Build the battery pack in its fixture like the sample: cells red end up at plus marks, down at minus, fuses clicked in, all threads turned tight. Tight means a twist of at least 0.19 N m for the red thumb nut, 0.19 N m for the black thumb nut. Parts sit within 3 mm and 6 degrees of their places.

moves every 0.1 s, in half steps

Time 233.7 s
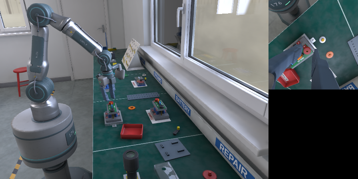C523 R459634526506600506568491573033e382509516

R497508497
R497512497
R499514499
R499518499
R497518500
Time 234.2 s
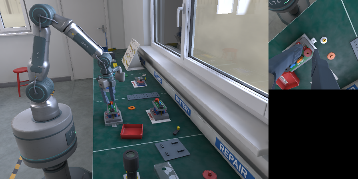C523 R459639526506600506568491573033e385509516

R497514500
R497508500500498500479
R497504497
R496500496500504500500
R497498494500528500500
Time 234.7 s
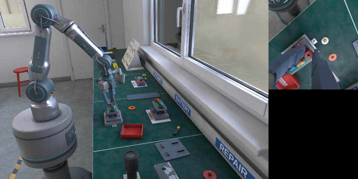C523 R459641525506600507570491571025e387510516

R503498494500554500500
R503498494500568500500
R505498494500570500500
R504498493500568500500
R503498493500568500500
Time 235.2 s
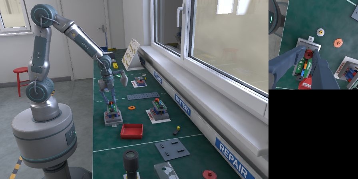C523 R460641524509600502598491519024e386510516

R500498492500568500500
R499496492502570500500
R498496492502570500500
R499498492500564500510
R499498494500540502507
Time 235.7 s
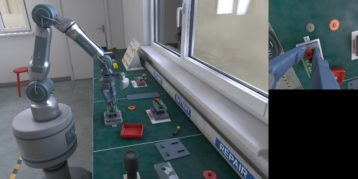C523 R461641522508600496592491461024e387510517

R499496496501516502500
hold
R498498501500492500500
R499498507499454498500
R499498512499412498500
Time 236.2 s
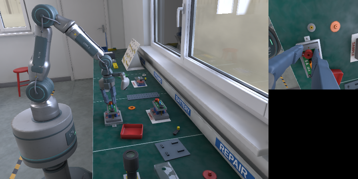C523 R461641523509600498597491479032e387510517

R496496514500390500500
R493498513500384500500
R491498511500384500500
R486498510500392500481
R488498505500432500500
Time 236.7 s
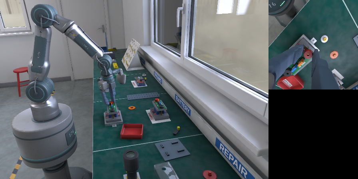C523 R459640526506600506571491570031e387510516

R493498499500478500500
R499498496500524500500
R503498494500554500500
R503498494500568500500
R505498494500570500500
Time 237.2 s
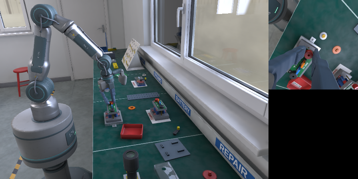C523 R459641525508600504590491543024e386510516

R504498493500568500500
R503498493502568501500
R502498492502570501500
R501498490500570500500
R500498490500568500500
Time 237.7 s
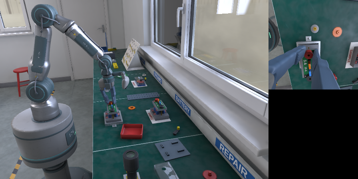C523 R461641523508600498598491482024e387510517

R499498490500564500510
R499498494500542500507
R499498496
hold
R498498501500492500500
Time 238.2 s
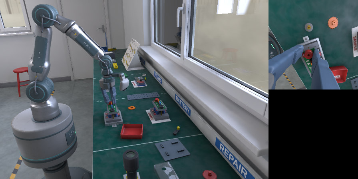C523 R461641522508600496591491459031e387510517

R498496505500454500500
R499496512500412500500
R496498514500390500500
R494498515500384500500
R489498513500384498500
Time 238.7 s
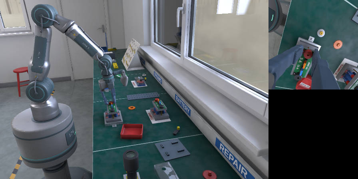C523 R460641525508600503591492540031e387510516

R488498511501392498500
R490498506500432500500
R496498502500474500500
R497498500500496500500
hold
hold
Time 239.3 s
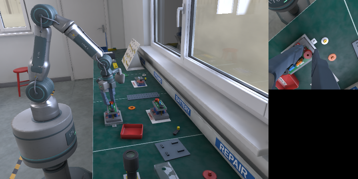C523 R459641526506600506567491573031e386510516

hold
R497498497500500500481
R496498496500504500500
R499498496500528500500
R503498494500554500500
R504498496500568500500
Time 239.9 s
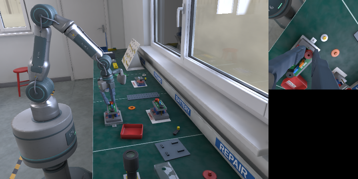C523 R459641525507600505584491554024e386510516

R505498494500570500500
R504498493500568500500
R503498493500566500500
R500498494500550500500
R499498496500534500500
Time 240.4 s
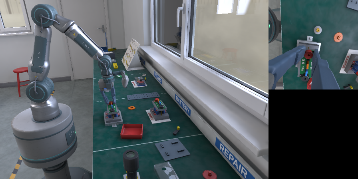C523 R460641523509600500600491504024e387510516

R498498496502526500500
R498498496502524500500
R498498496500524500500
R498498496500526500500
R497498494500542500500
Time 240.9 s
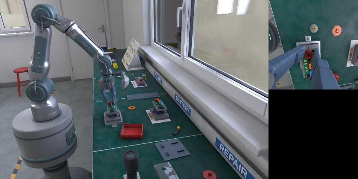C523 R461641523509600498598491480024e387510517

R497498492500554500510
R498498494500540500507
hold
hold
hold
hold
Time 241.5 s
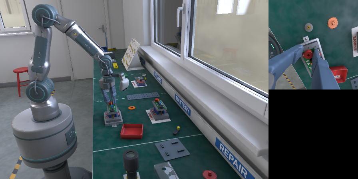C523 R461641522508600496591491458031e387510517

R498498501500492500500
R498496505500454500500
R499496512500412500500
R496498514500390500500
R493498513498384500500
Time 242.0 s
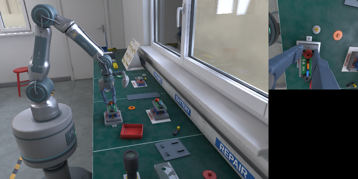C523 R461641524508600501599492510031e387510516

R489498513498384500500
R488498511500392500481
R489498503500432500500
R494498498500478500500
R497498497501524499500
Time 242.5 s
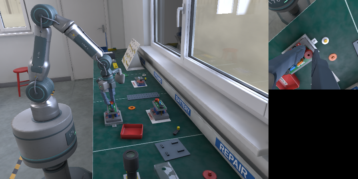C523 R459641525506600506568492573025e386510516

R502498496503554500500
R503498494501568501500
R505498494500568500500
R501498494500552500500
R500498496500536500500
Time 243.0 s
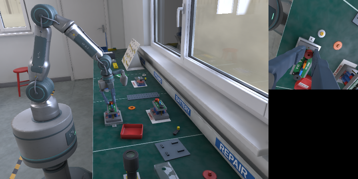C523 R460641524508600503595491531024e386510516

R499498497500526500500
R499498498500524500500
R498498498500524500500
R499498496500524500500
R499498496500524500500
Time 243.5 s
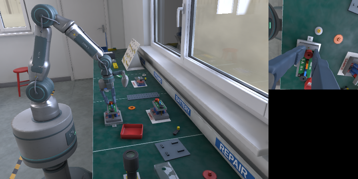C523 R460641524509600501599491510024e387510516

R498498496500526500500
R496498496500526500500
R498498500500498500500
hold
hold
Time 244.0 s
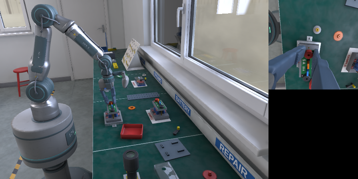C523 R460641523508600500600492502024e387510517

hold
hold
R500498498500510500500
R500498496500522500500
R500498496500528500500
R498498496500530500500
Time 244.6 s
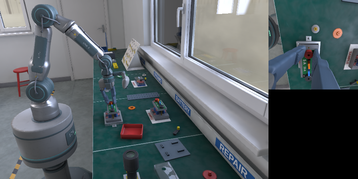C523 R461641523508600499599492490024e387510517

R498498496500524500500
R498498498500516500500
R498498498500512500500
R498498498500512500500
R498498498500512500500
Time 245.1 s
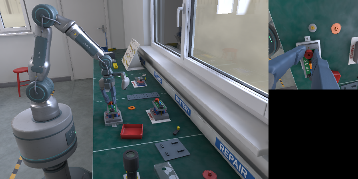C523 R461641522508600497597491476024e387510517

R498498499500510500500
R498498499502510499500
R498498499502512499500
R497498497500512500500
R497498497500512500500
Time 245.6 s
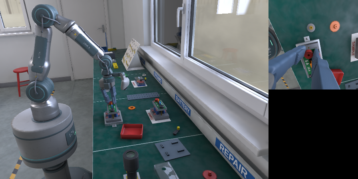C523 R461641522508600497595491469024e387510517

R499498498500512500500
R499498498500512500500
hold
R497498499
hold
hold
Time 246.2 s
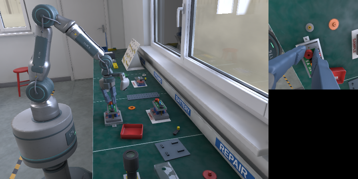C523 R461641522508600497592491463024e387510517

hold
hold
R497498497
hold
hold
R497498499500500500500
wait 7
R497498499500500500510
R497498499500500500507
hold
hold
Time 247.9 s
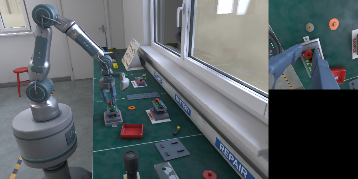C523 R461641522508600497592491463031e387510517

R498498501500490500500
R500498504500452500500
R499496509500412500500
R497496511500392498500
R493498512500388498500
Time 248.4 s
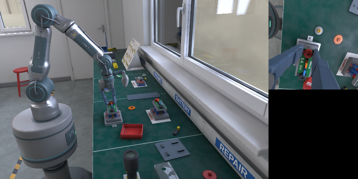C523 R461640524509600502597491525031e387510516

R488498510500388500500
R487498508500400500481
R489498503500440500500
R493498499500478500500
R496498498
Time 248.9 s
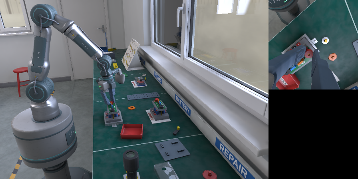C523 R459641525506600507568491573024e386510516

hold
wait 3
R499498499500512500500
R499498499500522500500
R500498497500528500500
R497498500500498500500
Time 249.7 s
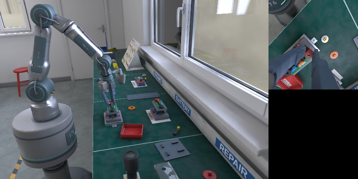C523 R459640525507600506575491565024e386510516

hold
hold
hold
hold
R499498499500498500510
R499498499500498500509
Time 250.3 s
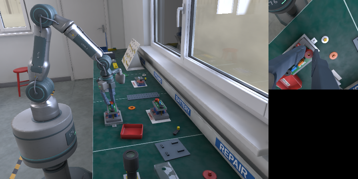C523 R459640525507600506572490569030e386510516

hold
R499498499500500500500
hold
hold
R500478500
R496458502499500499511
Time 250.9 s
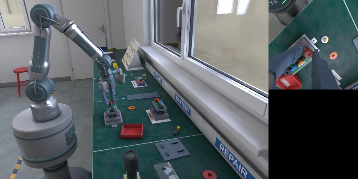C523 R459640525507600507572491569033e385509516

R480434500497500489500
R463420501494502477523
R450412500491502472500
R452418499491502472504
R465448500495500479500
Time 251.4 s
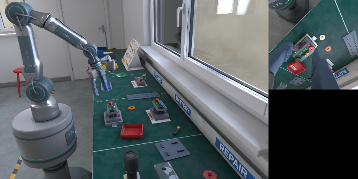C523 R450620525525597501570481569060e355506513

R479478499497500489500
R492496500498500496500
R497498500
hold
hold
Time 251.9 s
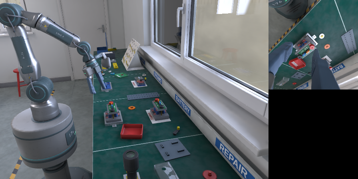C523 R448617525531595499569478569060e347507512

hold
hold
hold
hold
hold
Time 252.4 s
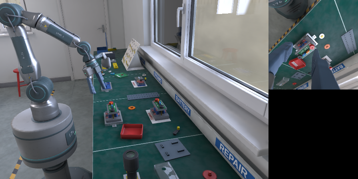C523 R448617525531595499569478569060e348507512

done
